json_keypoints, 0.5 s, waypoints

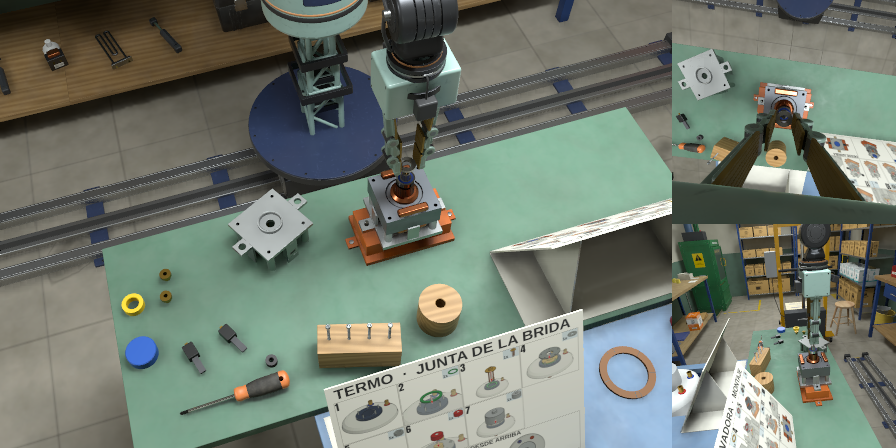R 806 -47 246, 0 0 -100, 0 100 0, 32. Base. Camera 1534 -377 1286, -52 14 -85, 30 95 -3
{"arm": {"points": [805.3, -47.5, 366.1, 805.5, -73.5, 246.1, 805.8, -21.4, 246.1]}, "base": [0.0, 0.0, 0.000]}

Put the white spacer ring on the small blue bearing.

{"arm": {"points": [805.3, -47.4, 356.9, 805.5, -71.0, 236.9, 805.7, -23.8, 236.8]}, "base": [0.0, 0.1, 0.000]}
